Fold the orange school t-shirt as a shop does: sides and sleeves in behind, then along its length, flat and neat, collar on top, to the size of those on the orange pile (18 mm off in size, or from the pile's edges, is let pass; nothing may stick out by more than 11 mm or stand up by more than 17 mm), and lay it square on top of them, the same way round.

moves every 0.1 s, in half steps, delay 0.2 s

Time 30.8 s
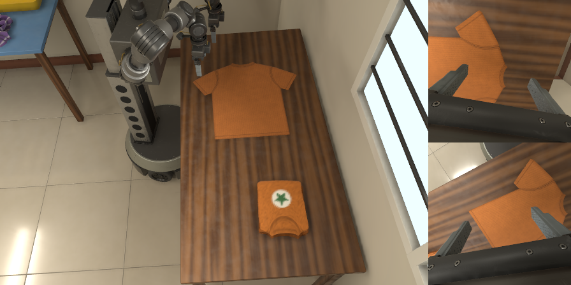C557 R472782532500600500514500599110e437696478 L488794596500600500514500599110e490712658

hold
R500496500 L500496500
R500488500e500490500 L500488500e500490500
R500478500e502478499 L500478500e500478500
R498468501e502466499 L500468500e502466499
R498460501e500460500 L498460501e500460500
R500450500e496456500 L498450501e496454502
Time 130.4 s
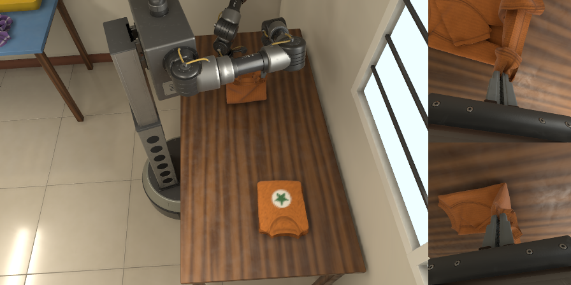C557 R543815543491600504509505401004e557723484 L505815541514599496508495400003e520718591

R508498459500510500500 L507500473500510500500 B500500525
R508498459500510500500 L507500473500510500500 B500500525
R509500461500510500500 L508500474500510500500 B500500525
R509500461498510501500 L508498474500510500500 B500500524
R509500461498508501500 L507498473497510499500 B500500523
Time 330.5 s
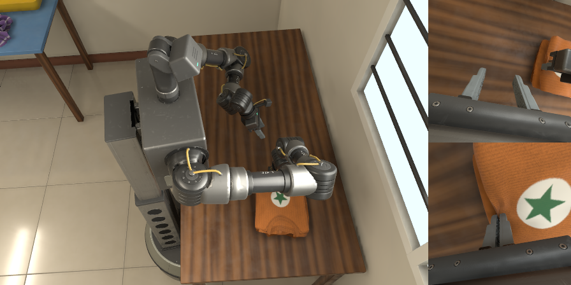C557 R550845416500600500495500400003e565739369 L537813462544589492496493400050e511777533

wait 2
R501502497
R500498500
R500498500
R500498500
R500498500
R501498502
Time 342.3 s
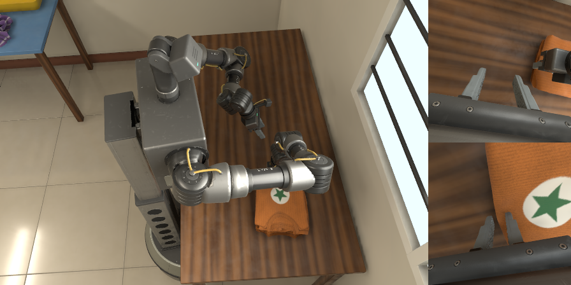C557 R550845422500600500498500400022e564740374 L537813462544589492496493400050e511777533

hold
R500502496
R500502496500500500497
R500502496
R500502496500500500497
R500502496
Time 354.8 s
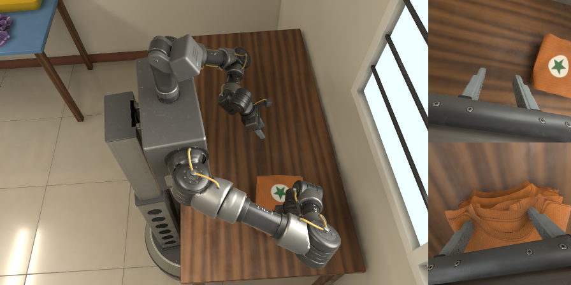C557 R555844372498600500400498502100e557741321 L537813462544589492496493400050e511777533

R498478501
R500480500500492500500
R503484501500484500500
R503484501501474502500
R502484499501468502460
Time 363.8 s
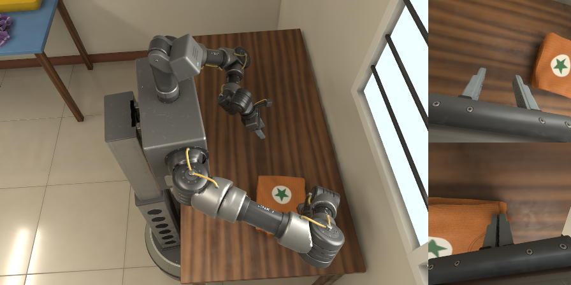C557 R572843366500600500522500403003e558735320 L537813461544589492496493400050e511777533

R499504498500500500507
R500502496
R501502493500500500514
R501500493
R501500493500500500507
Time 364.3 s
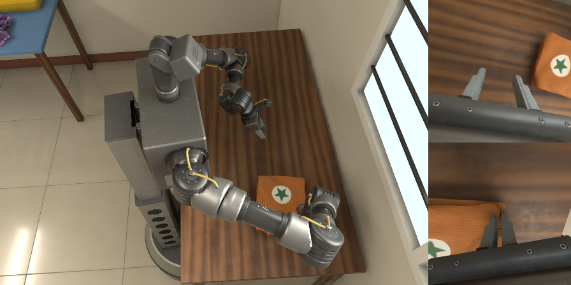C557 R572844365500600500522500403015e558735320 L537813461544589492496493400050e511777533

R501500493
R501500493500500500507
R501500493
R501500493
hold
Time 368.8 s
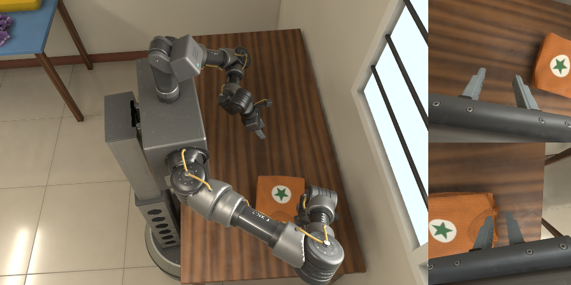C557 R570824359509600500516499401023e551721307 L537813461544589492496493400050e511777533

R512542521501496506500
R509540516501498506500
R508538512500500504500
R506534508499500503500
R502530505
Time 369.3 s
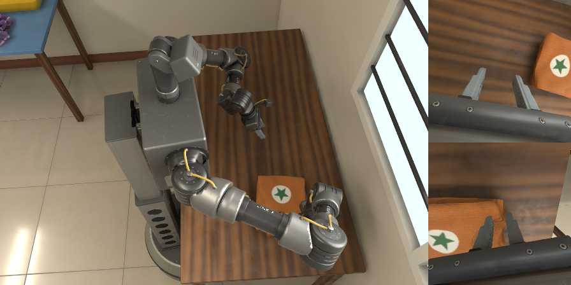C557 R573835365501600500519500402023e557728317 L537813461544589492496493400050e511777533

R501528502
R501524502
R500518500
R500512500
R500508500
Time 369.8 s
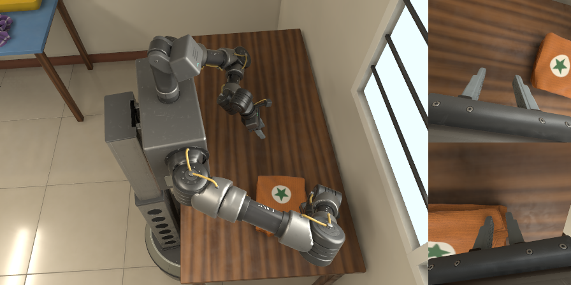C557 R574843366500600500519500402023e558734321 L537813461544589492496493400050e511778533

R500506500
R500504500
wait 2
R500502500
R500504500501500502497
hold
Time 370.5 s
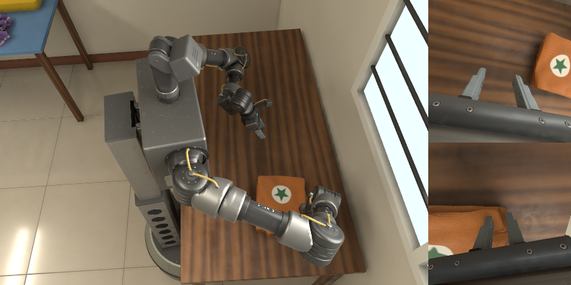C557 R574844366500600500519500402024e558736322 L537813461544589492496493400050e511778533

R498502501500500500497
R499502503
R499502503500500500497
R499502503
R499502503498500501497
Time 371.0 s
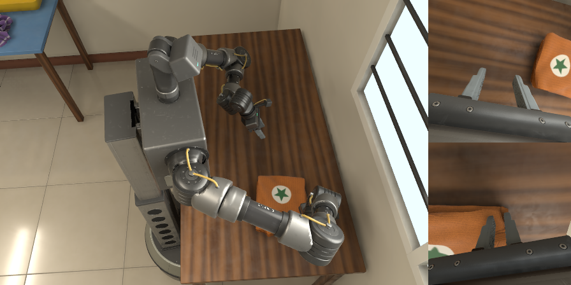C557 R574845367500600500519500402015e558736322 L537813462544589492496493400050e511778533

R499502503
R499502503500500500497
hold
R498502501500500500497
R499502503
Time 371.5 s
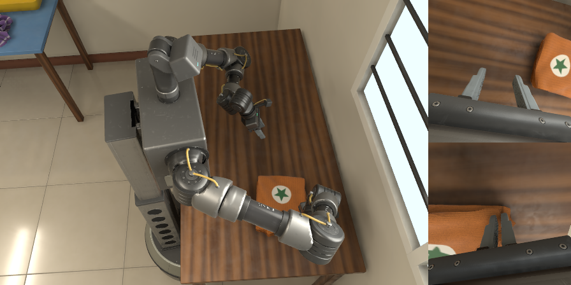C557 R574845367500600500519500402008e559736323 L537813462544589492496493400050e511778533

R499502503
R499502503
hold
hold
hold
hold
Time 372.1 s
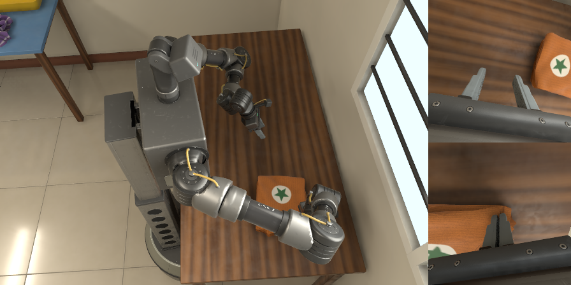C557 R573845368500600500519500402003e559736323 L537813461544589492496493400050e511778533

R500498500
R500494500
R500492500
R500492500
R499494498500500500497
R500498496
R501500493
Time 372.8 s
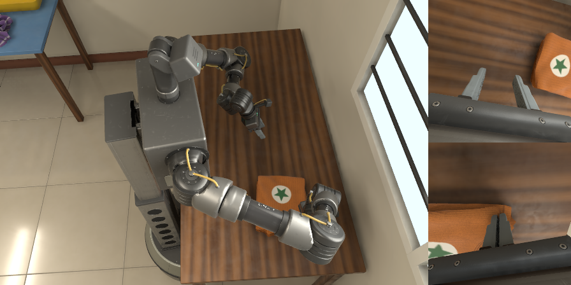C557 R573843368500600500519500402003e559735323 L537813461544589492496493400050e511778533

R501500493500500500506
R501500493
R499498494
R499498492
R500500491
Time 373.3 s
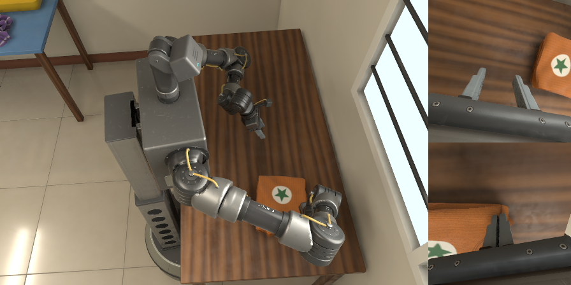C557 R573843366500600500519500402002e558735321 L537813461544589492496493400050e511778533

R501500493
R499500494
R500500496
R501500497
hold
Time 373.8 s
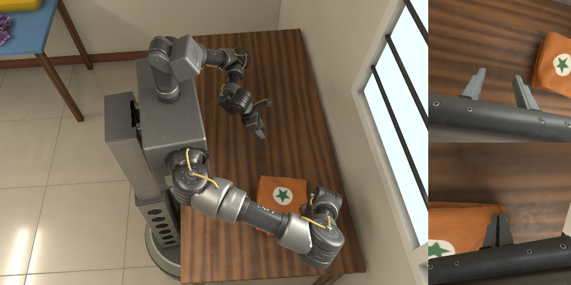C557 R573843364500600500519500402002e558735320 L537813461544589492496493400050e511778533

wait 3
R500502500499500498490
R500504500
R500506500500500500500
R499506498500500500510
R500504496500500500507e501498502
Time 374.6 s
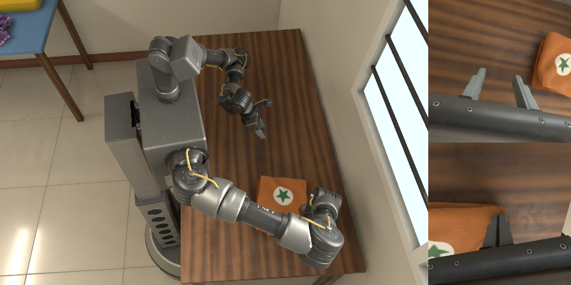C557 R574843364500600500519500402002e557735320 L537813461544589492496493400050e511778533

R501500493500500500514e500496500
R501500493e499498498
R500500491500500500514
R501500493
R501500493500500500507
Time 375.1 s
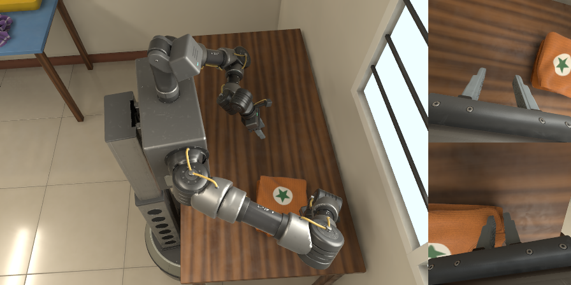C557 R574844363500600500519500402023e557735319 L537813461544589492496493400050e511777533

R501500493
R501500493
hold
R499498498
R500490500
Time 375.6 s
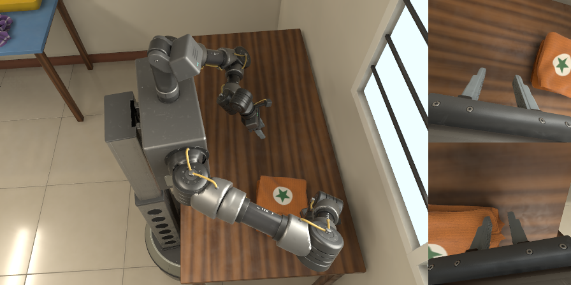C557 R574844361500600500519500402030e557734318 L537813461544589492496493400050e511777533

R500482500
R500476500
R498474501
R494472501
R490470498500502500500
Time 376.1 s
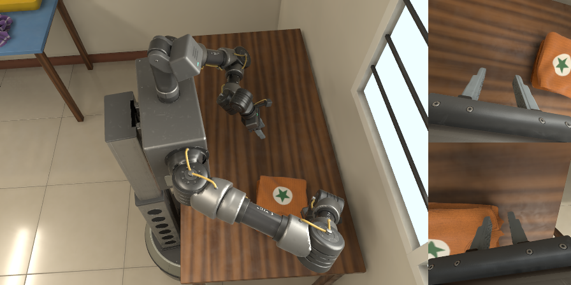C557 R574840361500600500519500402030e556732317 L537813461544589492496493400050e511777533

R486466498500506500500
R480464496500508500500
R474462496500508500500
R467464495501510502500
R462466493501512502500
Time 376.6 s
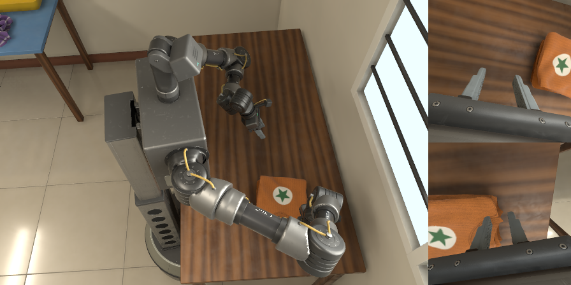C557 R570831360500600500515500401030e555727313 L537813461544589492496493400050e511777533

R457470493498512501500e493478484
R457474493498514501500e493482484
R455478492500514500500e490488483
R460480494500514500500
R466486493501510502500
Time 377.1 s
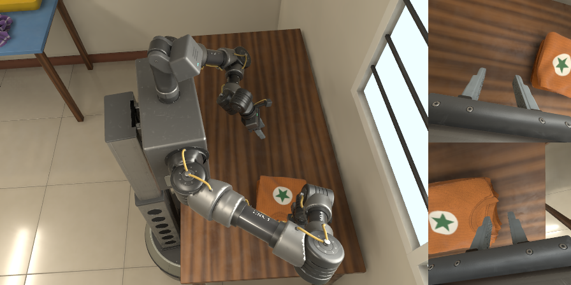C557 R560823358500600500503500400030e552722308 L537813461544589492496493400050e511778533

R479492496501506502500
hold
hold
hold
R486502508500504500493
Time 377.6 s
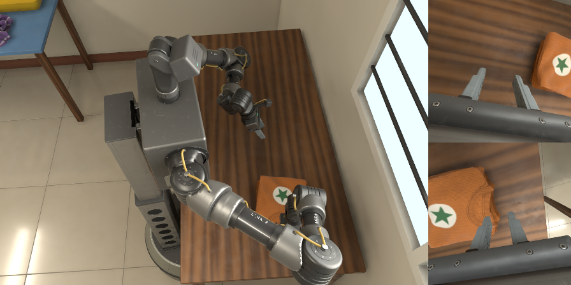C557 R554820357500600500496500400030e550720305 L537813461544589492496493400050e511778533

R472504515500510500500
R463508521500514500500
R460512524500514500500
R459516525500514500500
R456518524500516500500
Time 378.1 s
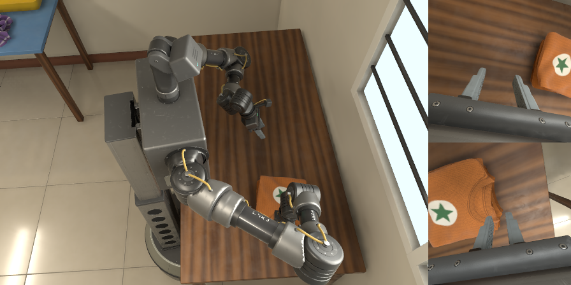C557 R548822361500600500489500401023e551722307 L537813461544589492496493400050e511777533

R458522523500516500500
R460528524500516500500
R466532522500514500500
R471534518500512500500e513532534
R475534513500510500500
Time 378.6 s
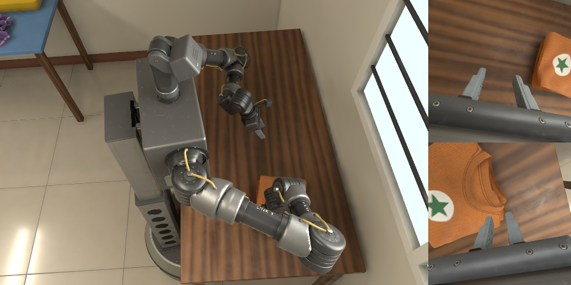C557 R537828367500600500475500403023e556729316 L537813461544589492496493400050e511777533

R479532512500508500500
R484528509501508502500
R488524508
R495514504500502500500
hold
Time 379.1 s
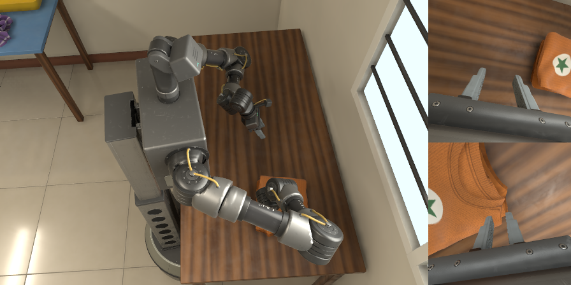C557 R532836370500600500467500406023e558738323 L537813462544589492496493400050e511778533

R500500500
hold
hold
R500508500500504500500
R500518500500508500500
R500522500500510500500
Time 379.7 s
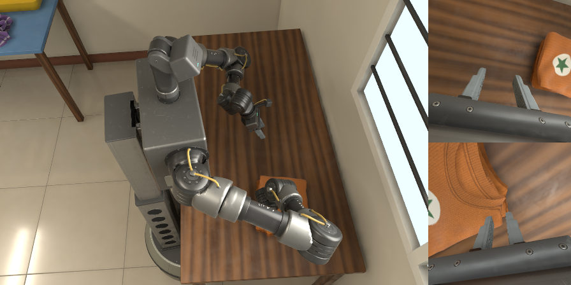C557 R531838371500600500466500406023e558740324 L537813461544589492496493400050e511778533

R500522500500508500500
R500518500500506500500
R498514501
R500508500
R500506500
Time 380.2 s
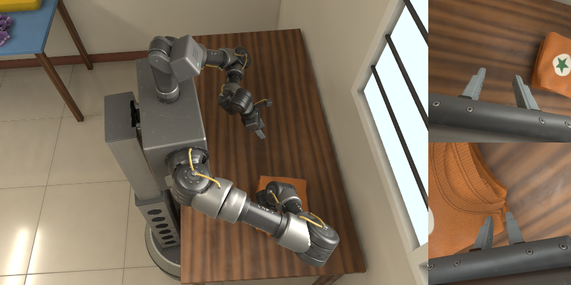C557 R531843371500600500459500409023e557744323 L537813461544589492496493400050e511778533

hold
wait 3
R500502500500500500497
hold
R501500502
R502500504500500500497
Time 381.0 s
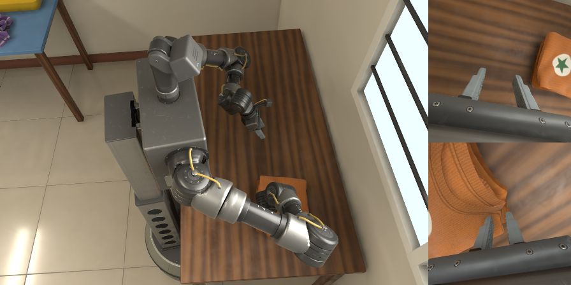C557 R531845371500600500459500409023e557745323 L537813461544589492496493400050e511778533

R502500504
R502500504500500500497
hold
R501500502500500500497
R502500504
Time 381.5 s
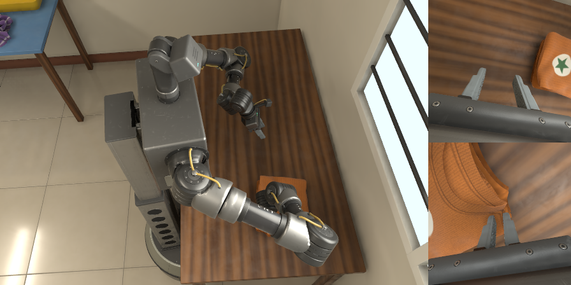C557 R531845372500600500459500409014e557745324 L537813461544589492496493400050e511778533

R502500504500500500497
R502500504
R502500504500500500497
hold
hold
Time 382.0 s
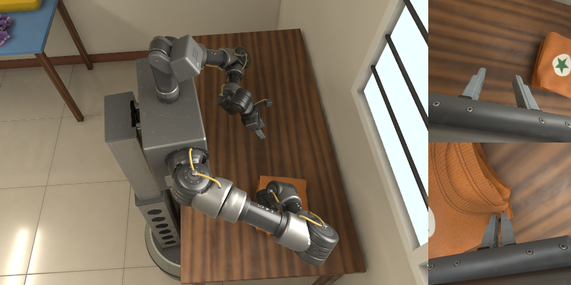C557 R532845372500600500459500409007e557745324 L537813461544589492496493400050e511778533

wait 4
R498498501
R500494500
R500492500
R500492500
hold
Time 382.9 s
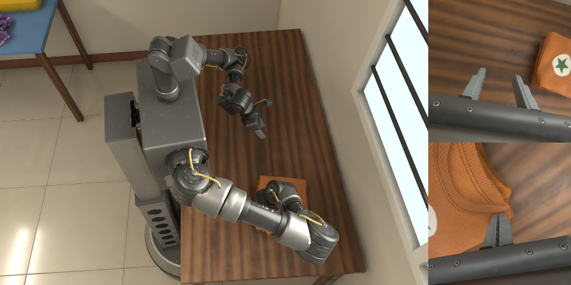C557 R532844373500600500459500409002e558745325 L537813461544589492496493400050e511778533

R499498498
R500500496
R501500493
R501500493
R499500494
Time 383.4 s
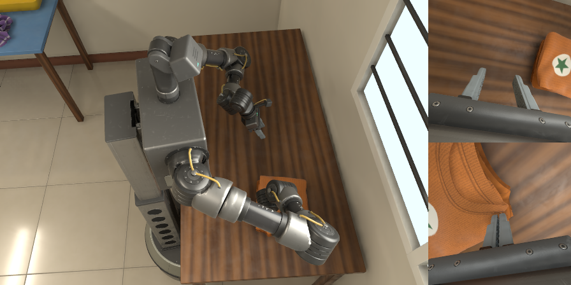C557 R532843372500600500459500409002e558744324 L537813462544589492496493400050e511778533

R499500494
R499500494
R501500493
hold
R500500496
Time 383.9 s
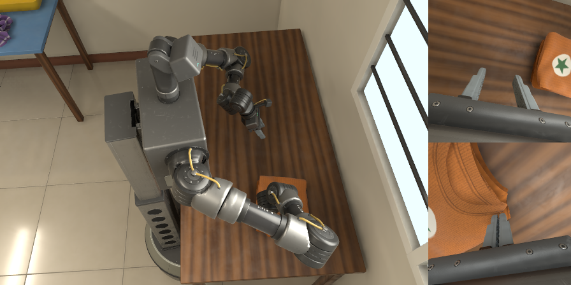C557 R532843370500600500459500409002e557744322 L537813462544589492496493400050e511778533

hold
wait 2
R499500498
R500500496
R499500494
R499498494
